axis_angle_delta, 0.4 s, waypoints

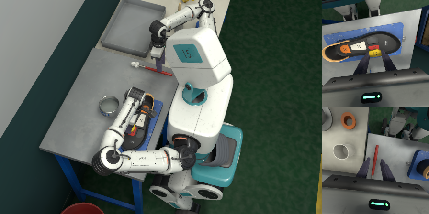R 294 -280 60, -8 0 -100, -2 100 0, 40. L 314 98 78, 13 1 -99, -1 100 1, 46. Base. Camera -22 813 1530, 14 -50 -85, -95 -31 3

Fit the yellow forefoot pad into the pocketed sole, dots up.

right position: 0.0 0.0 0.0
left position: -1.0 -0.4 -0.7; rotation: -0.41 0.40 0.82 1.2; gripper: 3.3
base: 0.0 0.0 0.0
